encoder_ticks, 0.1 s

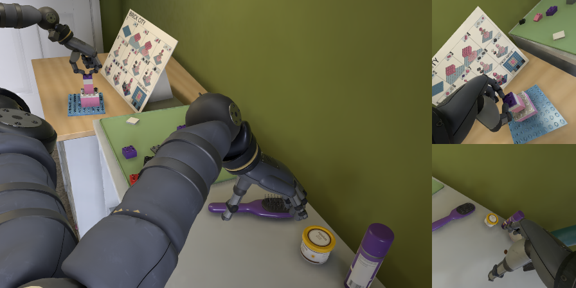R joints 67 109 -56 135 -108 73 -120, 370 -449 1051, 0 0 -100, 88 -48 0, 96, tips 15 -12 123, 21 106 124, 4 106 125, -13 107 122, -28 104 102. L joints 85 79 -96 84 108 -46 -31, 541 478 915, 0 0 -100, -89 45 0, 5, tips 18 -32 107, 18 -61 108, 6 -43 74, -10 -40 66, -21 -39 60. Torso joints 675. Base. Camera -37 -701 1492, 62 56 -56, 71 -70 9
2807,3292,1415,3581,824,2881,688,96,15,-12,123,21,106,124,4,106,125,-13,107,122,-28,104,102,3019,2950,958,3007,3282,1522,1699,5,18,-32,107,18,-61,108,6,-43,74,-10,-40,66,-21,-39,60,675,0,0,2048

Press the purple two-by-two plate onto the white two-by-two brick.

2806,3285,1418,3580,822,2886,691,96,15,-12,123,21,106,124,4,106,125,-13,107,122,-28,104,102,3000,2941,954,2993,3293,1540,1684,4,17,-33,107,18,-62,108,6,-43,75,-10,-40,67,-21,-39,59,675,0,0,2048
